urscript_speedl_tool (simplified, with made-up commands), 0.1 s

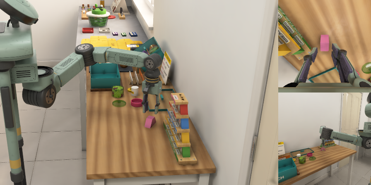R 81 841 1726, 0 100 0, -91 0 41, 44. Base. Camera 926, 1 40 92, 100 -3 0

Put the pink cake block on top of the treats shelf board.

speedl(in_tool([0.000, 0.000, 0.027, 0.00, 0.00, 0.00]), a=5)
rq_move(161)
set_base([0.000, 0.000, 0.00])
